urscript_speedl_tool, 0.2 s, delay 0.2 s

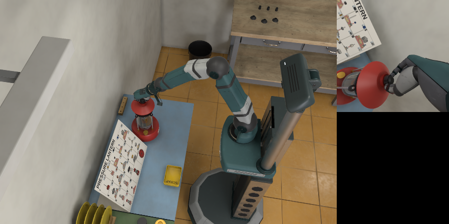R -151 1440 1110, 0 94 33, -100 0 1, 12, tips 14 27 124, 16 64 125, 7 44 65. Base. Camera 1763, 0 81 58, 100 0 0

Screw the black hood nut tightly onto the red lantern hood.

speedl(in_tool([-0.006, 0.000, 0.001, 0.06, 0.20, 0.23]), a=5)
rq_move(255)
set_thumb([0.000, 0.000, 0.000])
set_index([0.000, 0.000, 0.000])
set_middle([0.000, 0.000, 0.000])
set_base([0.000, 0.000, 0.00])
